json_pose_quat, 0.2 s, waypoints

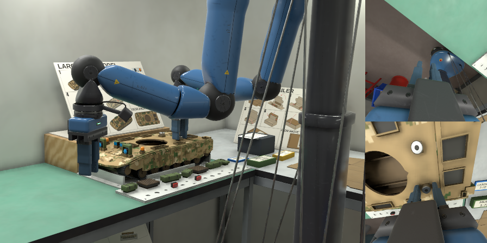R 470 -172 109, 0 0 -100, -14 -99 0, 32. L 276 482 155, 0 0 -100, 28 -96 0, 22. Base. Camera -486 1229 444, 55 -82 -16, -83 -56 3
{"right": {"position": [0.470, -0.172, 0.109], "rotation": [0.001, 0.998, -0.070, 0.001], "gripper": 0.032}, "left": {"position": [0.276, 0.482, 0.155], "rotation": [0.001, -0.990, -0.141, -0.002], "gripper": 0.022}, "base": [0.000, 0.000, 0.000]}

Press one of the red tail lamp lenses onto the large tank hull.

{}
